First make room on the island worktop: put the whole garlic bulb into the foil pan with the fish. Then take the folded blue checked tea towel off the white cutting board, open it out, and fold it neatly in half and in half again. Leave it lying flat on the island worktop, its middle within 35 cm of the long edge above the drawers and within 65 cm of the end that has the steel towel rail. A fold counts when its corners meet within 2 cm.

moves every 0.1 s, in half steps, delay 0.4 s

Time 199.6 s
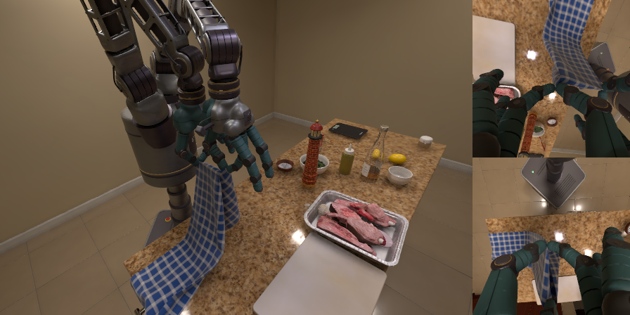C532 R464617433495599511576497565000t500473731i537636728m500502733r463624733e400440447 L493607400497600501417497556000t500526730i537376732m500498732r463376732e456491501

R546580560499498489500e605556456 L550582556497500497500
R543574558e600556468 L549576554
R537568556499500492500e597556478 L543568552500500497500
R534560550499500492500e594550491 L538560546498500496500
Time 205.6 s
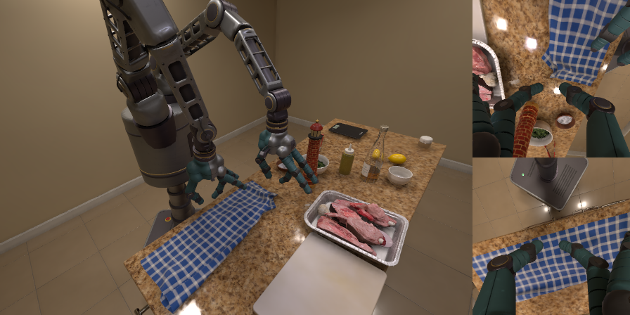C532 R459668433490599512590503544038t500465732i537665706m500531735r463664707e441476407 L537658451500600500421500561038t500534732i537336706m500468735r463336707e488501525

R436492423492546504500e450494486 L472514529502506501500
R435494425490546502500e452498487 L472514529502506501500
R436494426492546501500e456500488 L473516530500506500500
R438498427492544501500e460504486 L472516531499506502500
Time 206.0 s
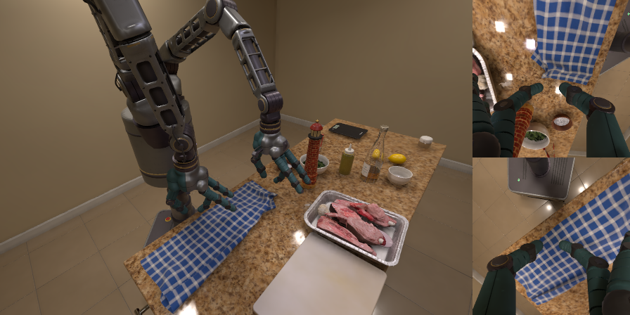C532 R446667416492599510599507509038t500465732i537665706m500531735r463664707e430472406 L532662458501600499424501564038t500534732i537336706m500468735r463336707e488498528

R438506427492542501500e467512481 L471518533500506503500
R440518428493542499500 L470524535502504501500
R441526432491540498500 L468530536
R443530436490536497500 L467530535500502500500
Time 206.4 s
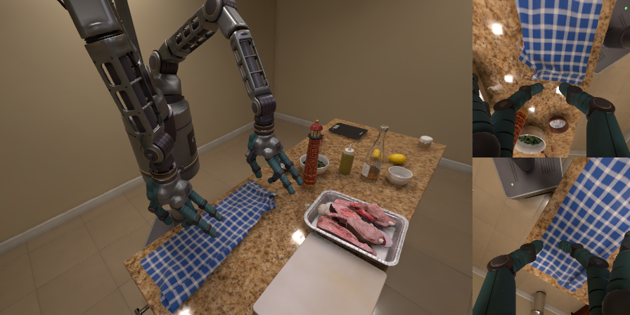C532 R433667399494600508596508474038t500465732i537665706m500531735r463664707e418471403 L526666463501600500427501568038t500534732i537336706m500468735r463336707e487496529

R447528442491534495500 L470528535500504500500
R452526448491530495500 L474524533502504501500
R463518463494522498500 L480516525
R479510475494514498500 L487510516
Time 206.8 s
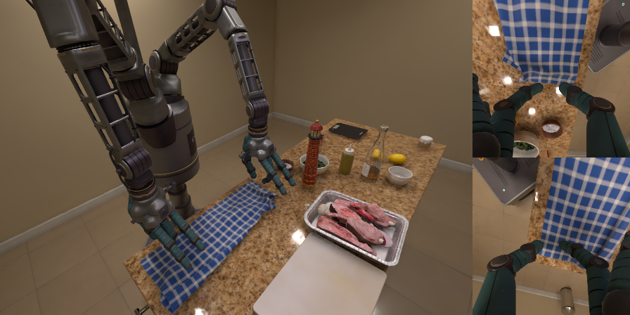C532 R421672384497600504584505445038t500465732i537665706m500531735r463664707e409475398 L520672470501600500428501570038t500534732i537336706m500468735r463336707e487495530

R492502491 L492504509
hold
R500496503
hold
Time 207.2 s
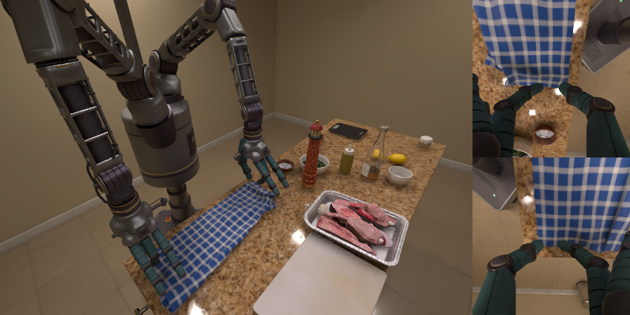C532 R412677374500600501571501429038t500465732i537665706m500531735r463664707e402481393 L515677476500600500430501571038t500534732i537336706m500468735r463336707e487495529

R496498502
R494506501 L497506503
R494516498 L499518504
R494526498 L501528506
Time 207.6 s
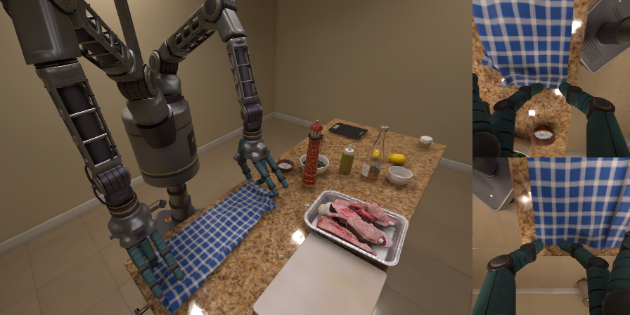C532 R411678373500600500570500428038t500465732i537665706m500531735r463664707e402481392 L514678476500600500430500571038t500534732i537336706m500468735r463336707e487495529

R495530496 L503530505
R496524499 L501526506
R497514500 L499516504
R499506502 L497504503
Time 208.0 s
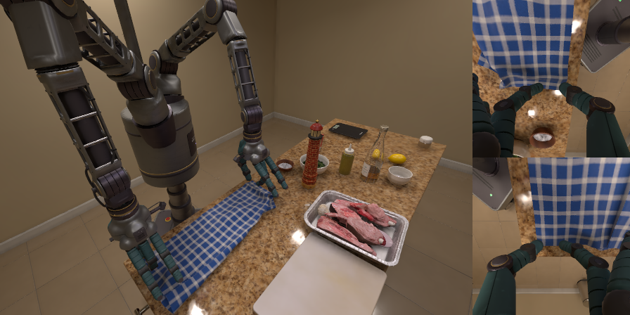C532 R411681372500600500570500428038t500465732i537665706m500531735r463664707e403483391 L514681477500600500430500571038t500534732i537336706m500468735r463336707e488497528

R497506503
Rm500501501
Rt500499501
hold
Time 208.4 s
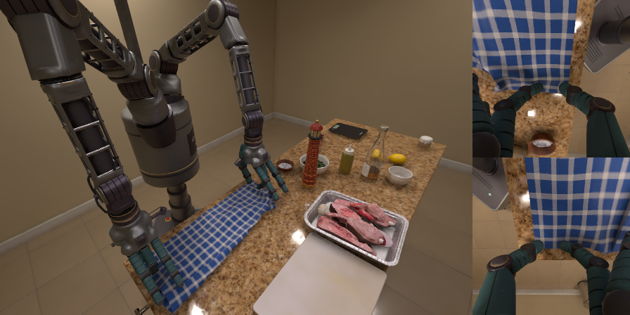C532 R410685372500600500570500428037t500466731i537665706m500531734r463664707e404488388 L515686477499600500430499571038t500534732i537336706m500468735r463336707e489501527

Rt500503501m500496501 Lt500496500m500505500
hold
Rt500504500m500496500 Lt500496500m500505500
Rt500504500m500495500 Lt500496500m500505500
Rt500504500 Lt500496500m500505500
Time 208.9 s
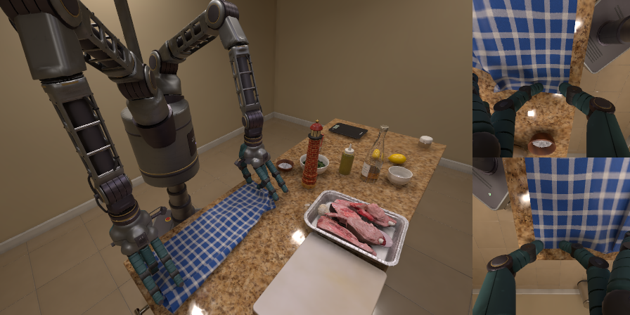C532 R410685372500600500570500428037t500466731i537665706m500531734r463664707e405488388 L515686477499600500430499571038t500534732i537336706m500468734r463336707e489501527

Rt500499500m500496500 Lm500505500
Rm500496501 Lt500497501m500505500
Rt500497501 Lt500497501m500505500
Rm500497501 Lt500497501m500505500
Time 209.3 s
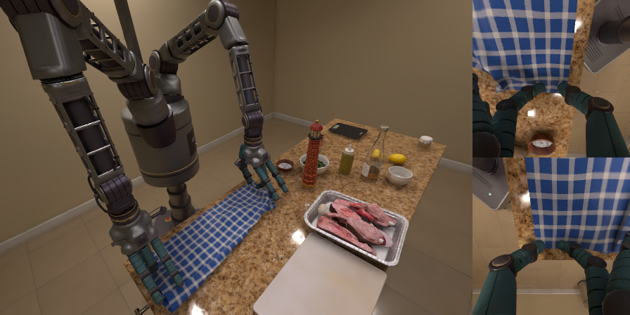C532 R410685372499600500570500428029t500469731i537665706m500526734r463664707e405488388 L515686477499600500430499571028t500530731i537336706m500473734r463336707e489501526

Rm500496501 Lt500496500m500505500
Rm500496501 Lt500496500m500505500
Rm500496501 Lt500496500m500505500
Rm500496501 Lt500496500m500505500
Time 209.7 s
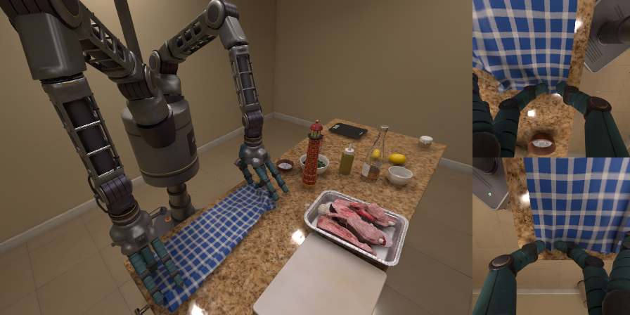C532 R410685372500600500570500428023t500470731i537665706m500521734r463664707e405488388 L515686477500600500430499571019t500526732i537336706m500479734r463336707e489501526

Rm500496501 Lt500496501m500505500
Rm500496501 Lm500505500
Rm500496500 Lt500496501m500505500
Rm500496500 Lt500501500m500506500
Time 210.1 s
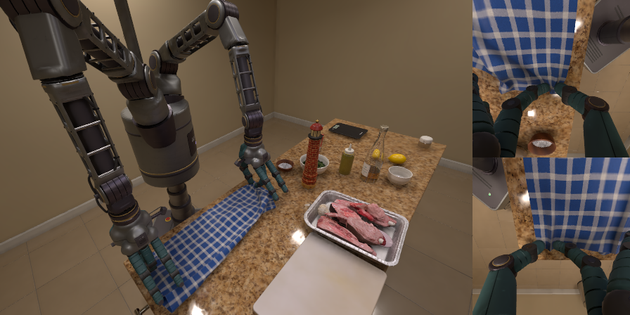C532 R410685372500600500570500428018t500470731i537665706m500516734r463664707e405488388 L515686477499600500430499571009t500522731i537336706m500485735r463336707e489501526

Rm500496501 Lt500502500m500506500
Rt500501500i500499500m500498499 Lt500493498i500503503m500510496r500503503
Rt500508498i500495504m500489495r500494505 Lt500486495i500509508m500518491r500510508
Rt500515495i500491508m500480489r500490508 Lt500480492i500510508m500526486r500510508
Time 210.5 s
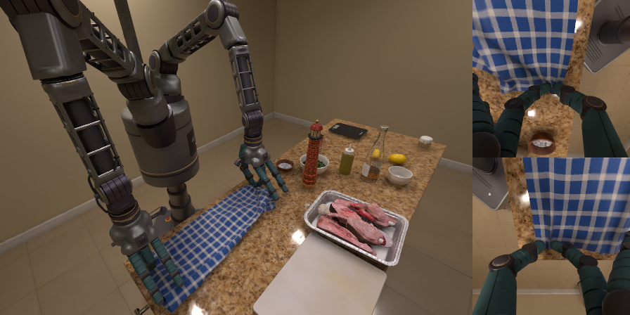C532 R410685372500600500570500428012t500470731i537665706m500509734r463664707e405488388 L515686477500600500430500571001t500518732i537336706m500489735r463336707e489501527

Rt500516495i500490508m500478489r500490508 Li500510508r500510508
Ri500490508m500480490r500490508 Li500510508r500510507
Ri500490508r500490507 Li500510507r500510507
Ri500489507r500489507 Li500511507r500511507
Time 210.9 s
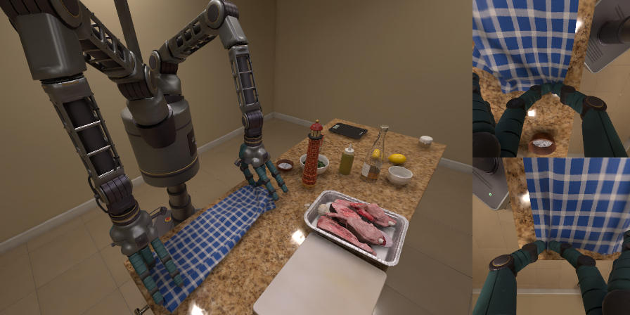C532 R410685372499600500570501428004t500472730i537662708m500504733r463663708e405488388 L515686477500600500430500571000t500518732i537339709m500491735r463339710e489501527

Ri500489507r500489507 Li500511507r500511507
Ri500492505r500489507 Li500511506r500511506
Ri500489506r500489506 Li500511506r500511506
Ri500489506r500489506 Li500509505r500510505
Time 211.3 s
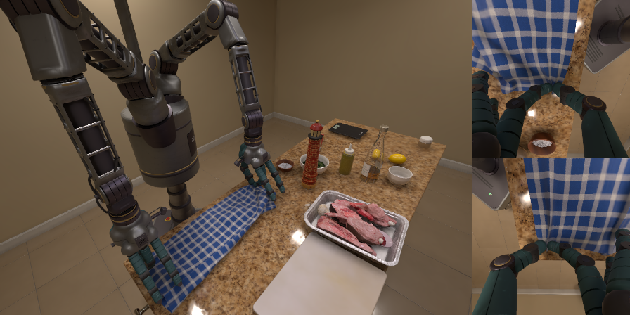C532 R410685372499600500570501428000t500474730i537651718m500502732r463650718e405488388 L515686477500600500430500571000t500518732i537352720m500491735r463353720e489501527

R500500500r500491505 L497500503i500509504r500510505
R500492500i500492504r500491504 L497492503
R500478500i500493503 L497478503i500505502e501492508
R497460503t500514495 L497460503
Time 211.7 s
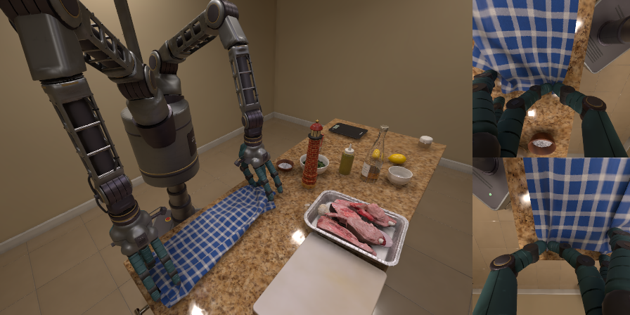C532 R410685372499600500570501428000t500474730i537639725m500502732r463636727e405488388 L515686477500600500430500571000t500518732i537366727m500491735r463366728e489501527

R496450505i500496502 L497450503
R496448505 L496448502
R499458502 L496458502i500501500
R499472502i500499500 L499470502
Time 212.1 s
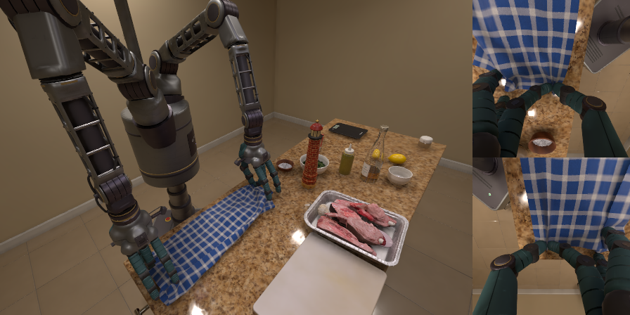C532 R410684371500600500570500428000t500474730i537628731m500502732r463624732e404486389 L515684477500600500430500571000t500518732i537374731m500491735r463375732e489500528

R499486502 L500484500
hold
hold
hold
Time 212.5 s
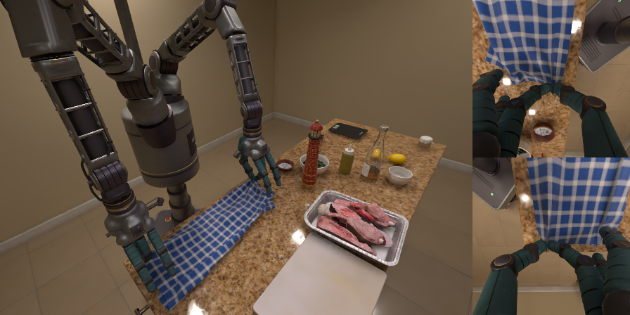C532 R410674372500600499570499428000t500474730i537625732m500502732r463624732e400478395 L515674477500600500430501571000t500518732i537375732m500491735r463375732e487492531

R497496503
hold
hold
hold
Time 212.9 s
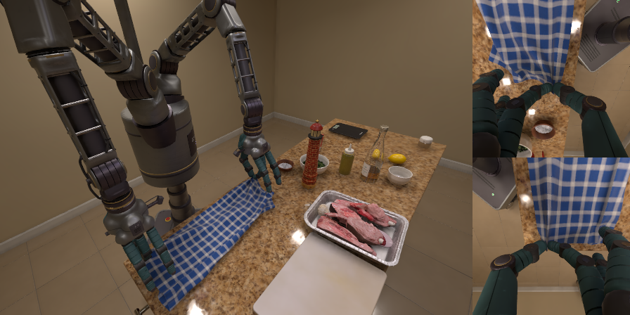C532 R410673372500600500570500428000t500474730i537624732m500502732r463624732e398477395 L515673477500600500430500571000t500518732i537376732m500491735r463375732e487492532

R499486502 L497486503
R497470500 L497470503
R494446501 L499446502
R492426501 L499426502
R493410499 L499408502
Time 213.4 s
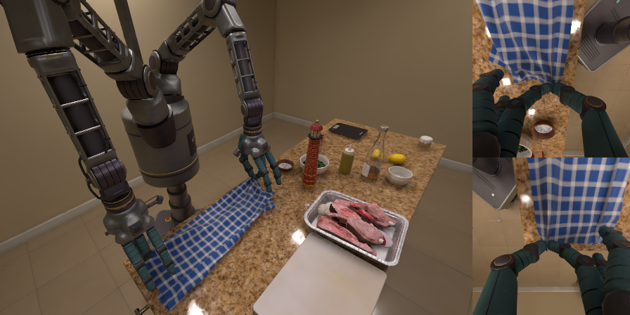C532 R410672372500600500570500428000t500474730i537624732m500502732r463624732e398477396 L515673477500600500430500571000t500518732i537376732m500491735r463375732e487492532

R493402499 L497400503
R493398499 L499396502
R492396501 L497396503
R490394502 L495394506
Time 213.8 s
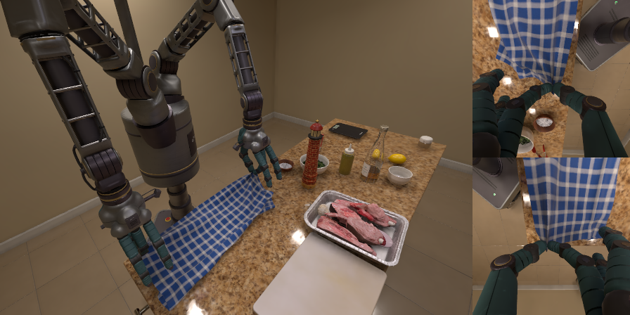C532 R410662371500600499570500428000t500474730i537624732m500502732r463624732e394469403 L515663477500600500430501571000t500518732i537376732m500491735r463376732e484485536

R489392507 L492392509
R487388510 L488390511
R484388513 L484388513
R483386515e529464588 L485386516
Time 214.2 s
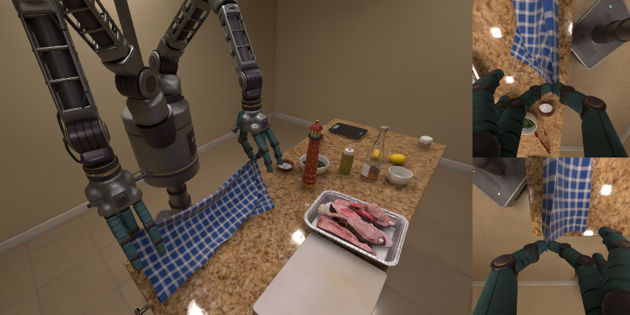C532 R409641371499600499570499429000t500474730i537624732m500502732r463624732e391454420 L515641477501600499430501571000t500518732i537376732m500491735r463376732e478472545

R482386516e519470585 L483384517
R481376518e520472593 L481386518
R478378521e521478589 L477390522
R469404532e519488569 L472404531
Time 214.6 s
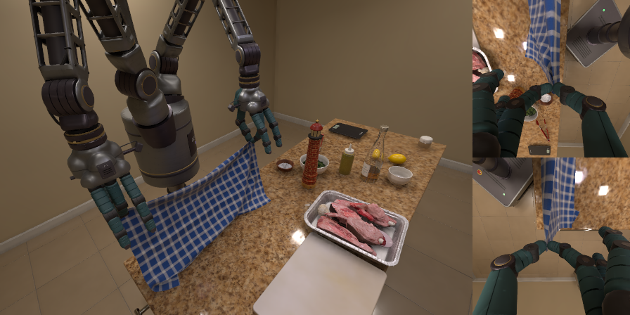C532 R406618373500600498570499429000t500474730i537624732m500502732r463624732e401442442 L513619479501600499430501572000t500518732i537376732m500491735r463376732e469461556

R461420536e517492562 L463420537
R452448544 L455448546
R447474553 L449474551
R446494554 L447494553
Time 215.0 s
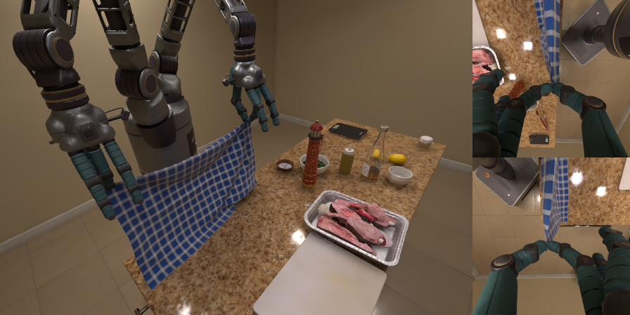C532 R403595376500600498570498429000t500474730i537624732m500502732r463624732e406436464 L510595483501600499430501572000t500518732i537376732m500491735r463376732e459451567

R449502551 L451502551
R461502538 L462504541
R474500526 L475502528
R487500513 L489500514
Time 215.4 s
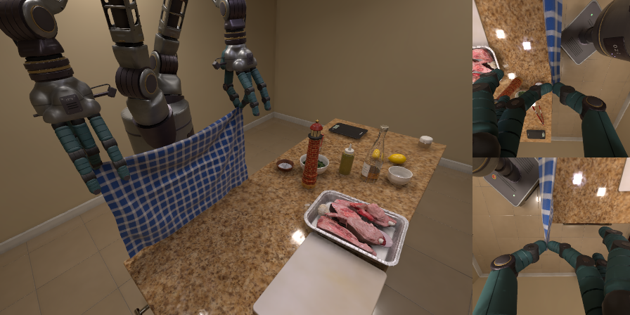C532 R394583385501600498570498429000t500474730i537624732m500502732r463624732e409434478 L501583491501600499430502572000t500518732i537376732m500491735r463376732e449444578

L496498505
hold
R496496502502500501500
hold
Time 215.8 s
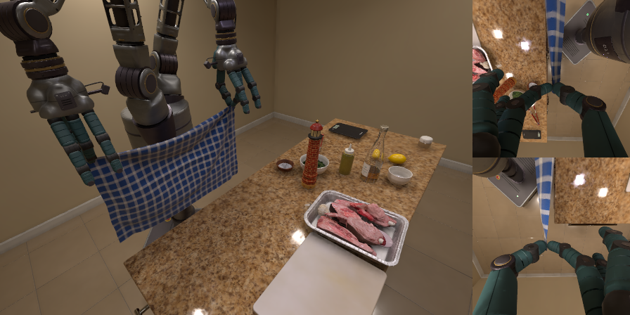C532 R387584393501600499570498428000t500474730i537624732m500502732r463624732e409434483 L493584500501600499430501572000t500518732i537376732m500491735r463376732e444442585

hold
R495496503 L496496505
R495496503 L496496505
hold
